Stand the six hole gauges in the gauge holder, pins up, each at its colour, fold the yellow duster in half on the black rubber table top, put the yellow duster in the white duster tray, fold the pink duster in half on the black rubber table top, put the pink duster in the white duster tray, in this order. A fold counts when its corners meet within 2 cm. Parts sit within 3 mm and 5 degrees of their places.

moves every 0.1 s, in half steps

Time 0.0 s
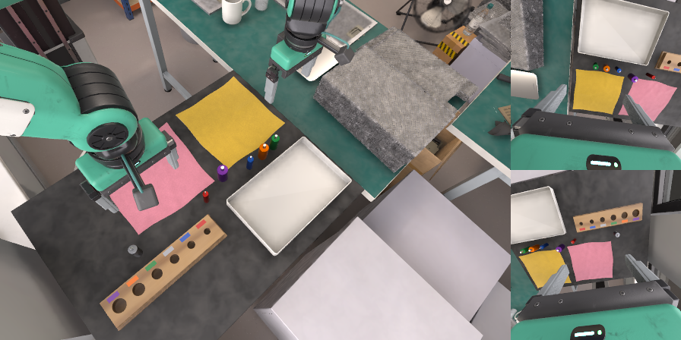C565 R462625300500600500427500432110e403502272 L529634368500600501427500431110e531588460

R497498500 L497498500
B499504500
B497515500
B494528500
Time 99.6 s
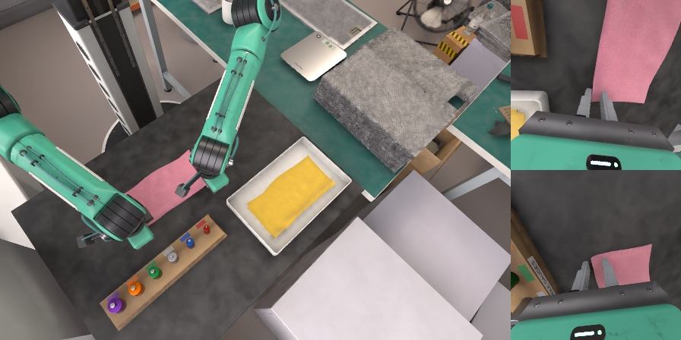C565 R440704301489599513438483576014e369642346 L482703336489598514437483576007e510625416

hold
L501498501
hold
hold
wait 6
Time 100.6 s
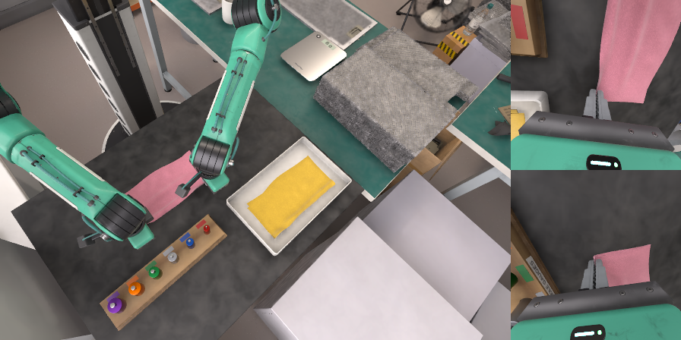C565 R440704301489598514438483576002e369642346 L482703336489598514437482576003e510625416

R505478509496500498500 L505478509494500497500
R512456516490500493500e486500505 L514456515490500493500
R520430522486500488500 L522432524486500488500e554490538
R526414528484500485500 L527416529482500487500
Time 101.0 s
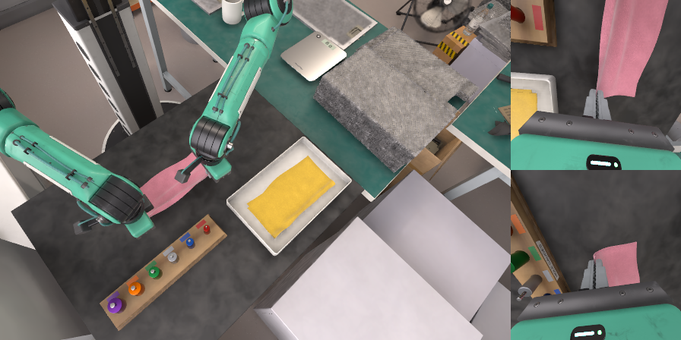C565 R443693304496600506437493577002e366642348 L485692339496600505437494577003e517625422

R530404530479500484500 L530406530481500485500
R533404533479500484500 L533402530479500484500
R540408534481500485500 L540406534481500482500
R549414539481498485500e521504505 L549414539482498484500
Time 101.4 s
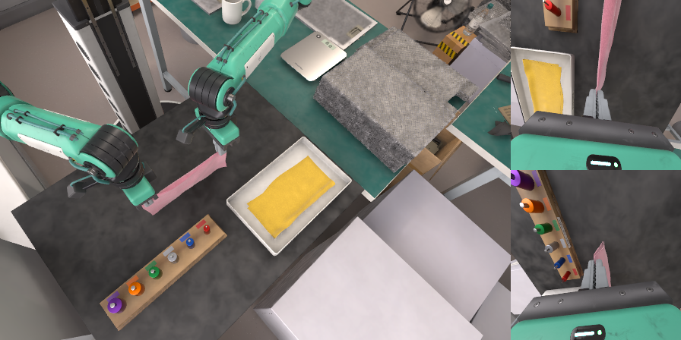C565 R451673311508599490437513577002e364643352 L493672347509599489437514576003e530621433

R567432544485498487500e541506503 L567432544486498488500
R580454546490498493500e565508506 L581454550490498493500
R590474548493498495500e579506509 L588474552493498495500
R596488551497498497500e583502511 L593488553497498497500
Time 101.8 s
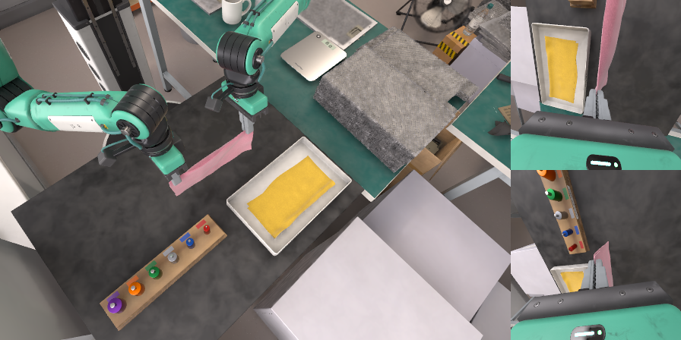C565 R470664321514598483437522575002e376645354 L511663357514597483437522574003e542615448

R596494551497496497500e584500512 L593494553499498499500
R594494549e583496513 L591496552499496499500
R596494548499498496500e584492515 L591496552499496496500
R595500541499498496500e580488513 L590500545497498497500
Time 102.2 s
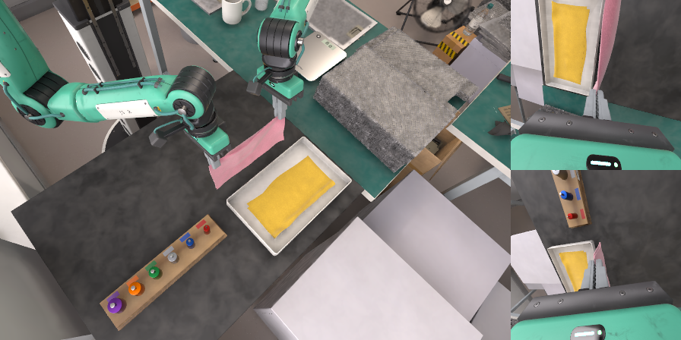C565 R491663331516597482436524573002e395644357 L532662368516597482436524573003e550608465

R587520515496498496500 L587520518496498496500
R581540485495498494500 L581540488495498494500
R570554455493498493500 L568552456493500493500
R561558436493500493500 L559558437493500493500
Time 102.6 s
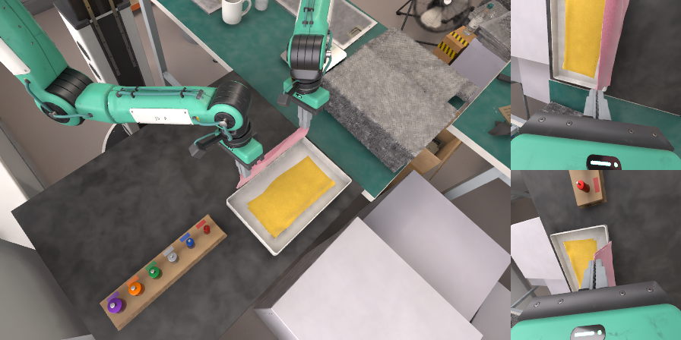C565 R509673327519596478436529571002e408641357 L549672364519596478436529571003e551606468

R555560430493500490500e535480470 L557560432493500493500
R554562434493500490500e534478469 L555560436492500491500
R551566437492500491500 L551564440490500493500
R549570438492500491500 L549568441490500493500
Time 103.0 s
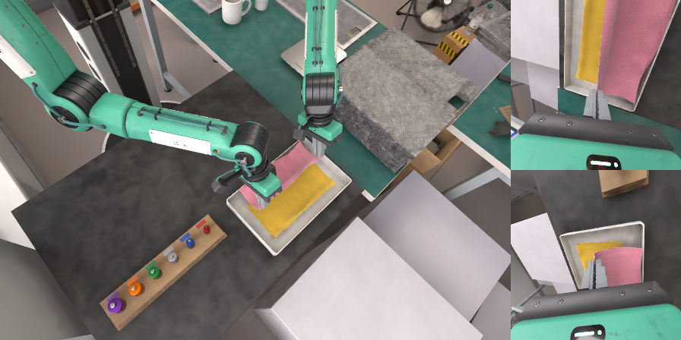C565 R522688313524593473437536569002e417636351 L562687350524593473437536569003e547611456

R545566442493500493500 L548566443492500491500
R541558447495500494500 L542558448493500493500
R532544457496500496500 L530542459
R520526471 L520524471
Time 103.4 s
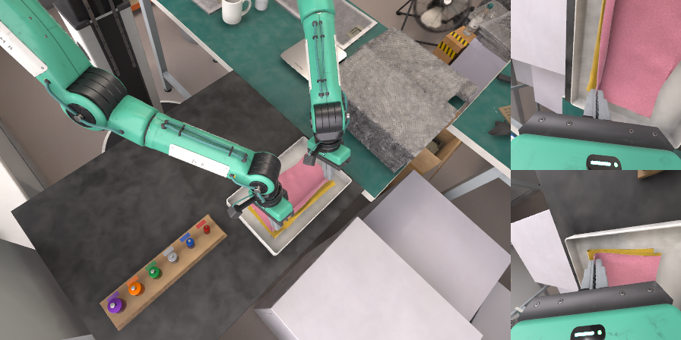C565 R531700303527592470438540568002e428628348 L571699340527592470438540568003e541614443

R506510486 L508508485
R499500496
hold
hold
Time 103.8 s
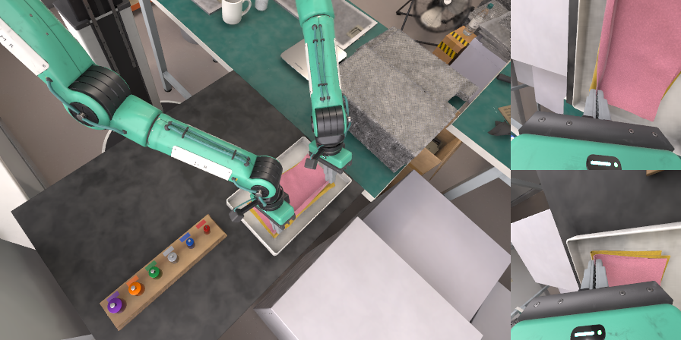C565 R531700302527592470439540568002e431626347 L572699339527591470438541568003e540614440

hold
hold
L497498500
R494498500 L496498498
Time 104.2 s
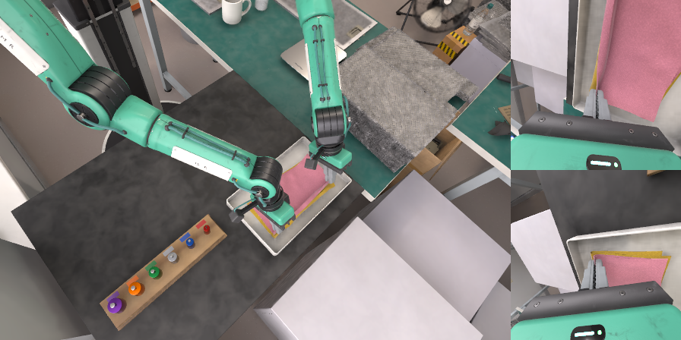C565 R531700301527592470439540568002e431626347 L572699338527591470438540568003e540614440

R493498498 L494498497
hold
hold
hold
R497496500500500500522 L499498501500500500522
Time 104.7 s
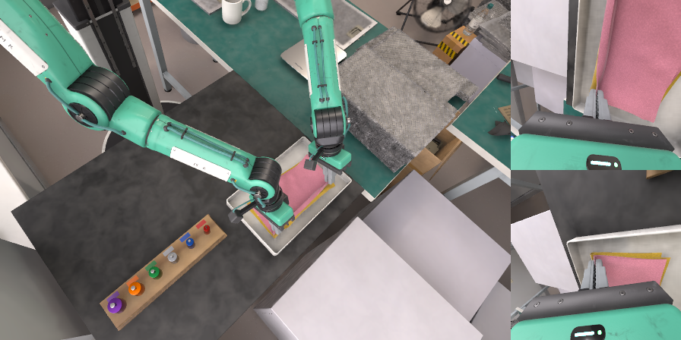C565 R531701301527592470439540568002e430627347 L572699338527591470438540568003e540614439

hold
R497498500
hold
R500488500 L499488499
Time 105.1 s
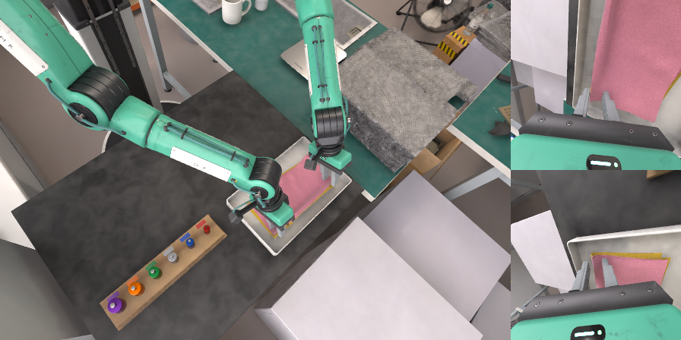C565 R531700301527592470439540568024e430626347 L572699338527591470438540568025e540614439

R500470497 L500470497
R499446499e492500488 L499446499
R494426505e482506489 L494424505
R478420517501500501500e473514495 L484416521501500501500
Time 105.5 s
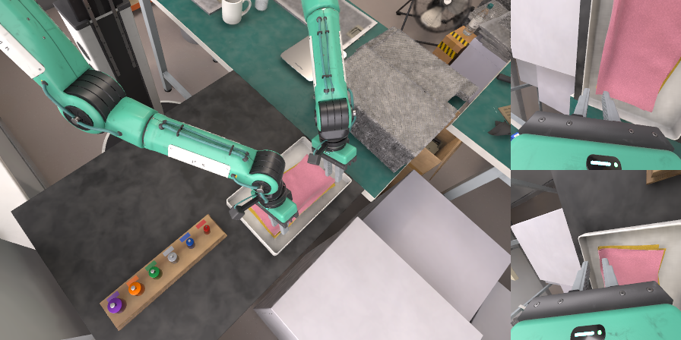C565 R531690301527592470439540568024e427628345 L572689338527591470438541568025e544611443

R456424532507500505500 L470424541507500505500
R440438544511500509500 L458438560511500509500e529476547
R426458552515500513500 L452458574515500513500e525478551
R423472555516500515500 L448472580516500515500
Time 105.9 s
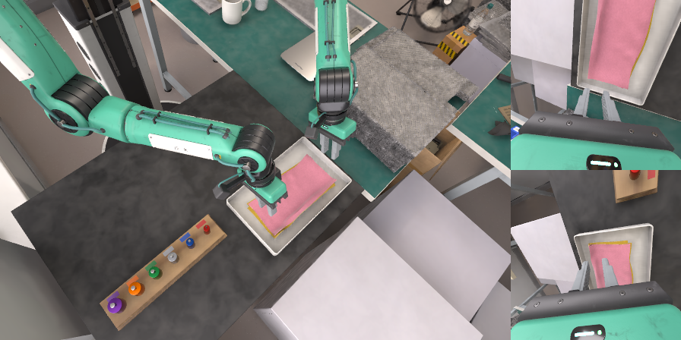C565 R519676310522595477437532571024e418634347 L564675350522595476436532570025e550606455

R423478552515500516500 L450478579516500515500
R434484544512500513500 L458482566515500513500
R452488531511500509500 L470486547511500512500
R472494517508500506500 L480492526507500507500
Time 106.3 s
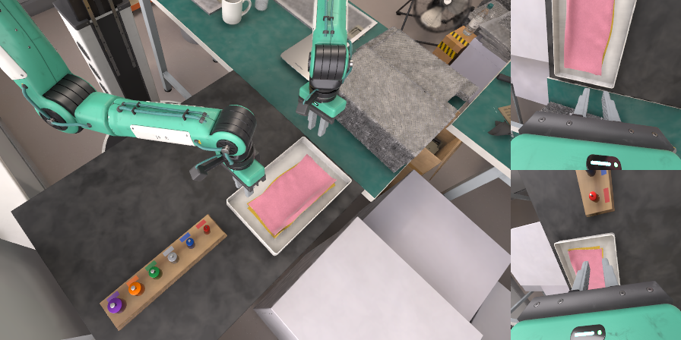C565 R506672319513598486434519573024e411638351 L555671364513598486434519573025e553604464

R487498507 L491498511
hold
hold
hold
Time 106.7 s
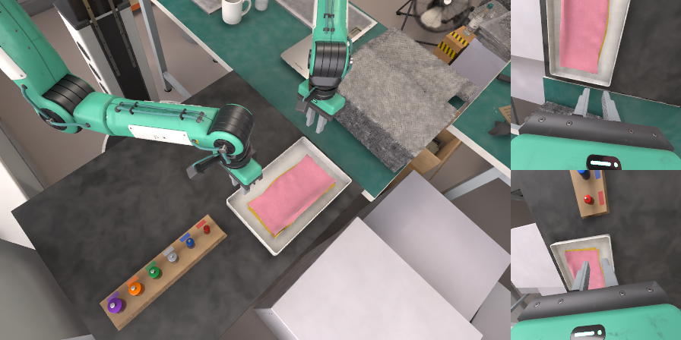C565 R505672320512599488434517573024e410638351 L555671366511599487434517573025e553604465

hold
hold
hold
hold
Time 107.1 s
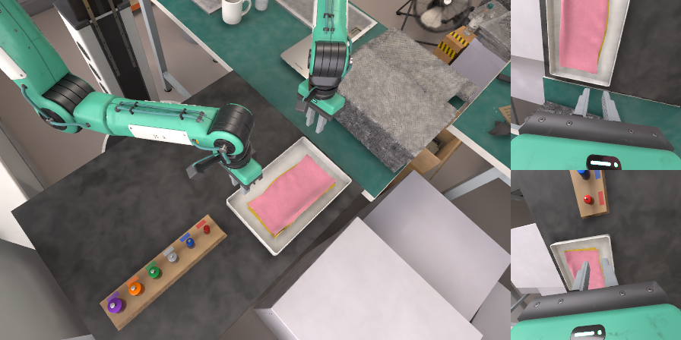C565 R505672320512599488434517573024e410638351 L555671366511599487434517573025e553604464

hold
hold
hold
hold
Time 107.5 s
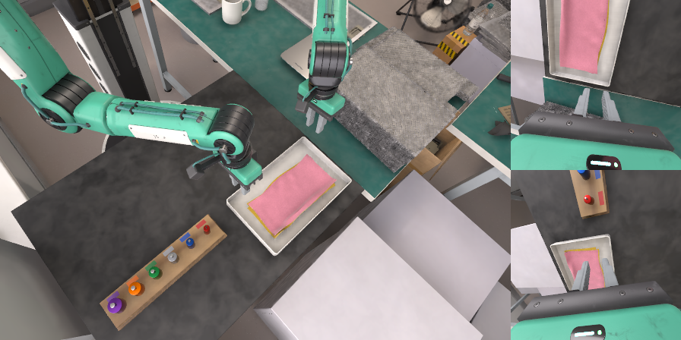C565 R505672320512599488434517573024e410638351 L555671366511599487434517573025e553604464

done
